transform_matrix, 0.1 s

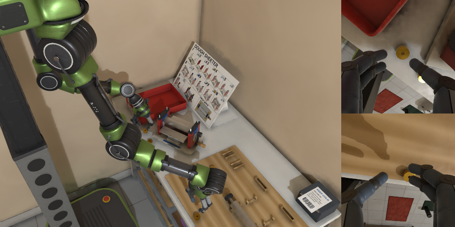R 370 -477 62, 0 -3 -100, 18 -98 3, 33, tips 0 -26 145, 12 25 146, -12 25 146. L 408 44 47, 0 0 -100, 55 -83 0, 37, tips 0 28 146, 12 -26 147, -12 -27 147. Base. Camera -94 -996 1223, 39 61 -69, 84 -55 0
right matrix: 0.983 0.183 0.002 0.370 0.183 -0.983 -0.030 -0.477 -0.004 0.030 -1.000 0.062; gripper: 0.033; thumb: 0.000 -0.026 0.145; index: 0.012 0.025 0.146; middle: -0.012 0.025 0.146
left matrix: 0.834 0.552 -0.002 0.408 0.552 -0.834 0.003 0.044 0.000 -0.004 -1.000 0.047; gripper: 0.037; thumb: 0.000 0.028 0.146; index: 0.012 -0.026 0.147; middle: -0.012 -0.027 0.147
base: 0.000 0.000 0.000

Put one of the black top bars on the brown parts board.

right matrix: 0.985 0.174 0.010 0.407 0.174 -0.984 -0.047 -0.419 0.002 0.048 -0.999 0.091; gripper: 0.034; thumb: 0.000 -0.026 0.146; index: 0.012 0.026 0.146; middle: -0.012 0.026 0.146
left matrix: 0.931 0.366 -0.003 0.390 0.366 -0.931 0.004 0.066 -0.001 -0.005 -1.000 0.077; gripper: 0.038; index: 0.012 -0.027 0.147; middle: -0.012 -0.028 0.147
